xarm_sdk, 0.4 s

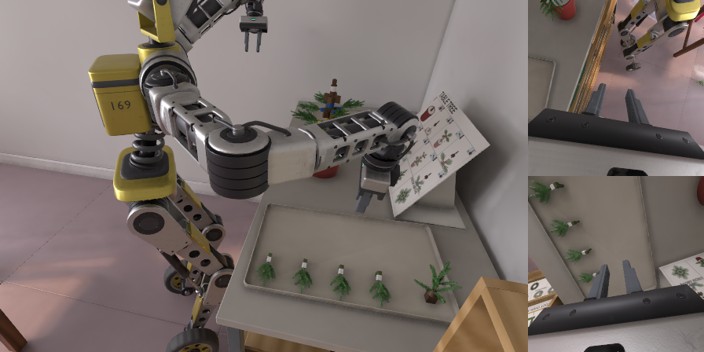R 420 -418 954, 3 19 -98, 53 83 18, 25. L 397 431 1109, -20 -46 -87, -92 40 1, 36. Base. Camera 58 -858 1376, 24 79 -56, 96 -29 1
right.set_servo_cartesian([420.0, -418.1, 954.5, 169.7, -4.7, 148.3])
right.set_gripper_position(195)
left.set_servo_cartesian([396.5, 431.3, 1109.4, 179.6, -30.0, -113.2])
left.set_gripper_position(280)
base.move(0.0, 0.0, 0.0)

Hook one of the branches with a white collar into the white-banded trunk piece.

right.set_servo_cartesian([426.1, -457.7, 930.1, 170.6, -14.3, 116.1])
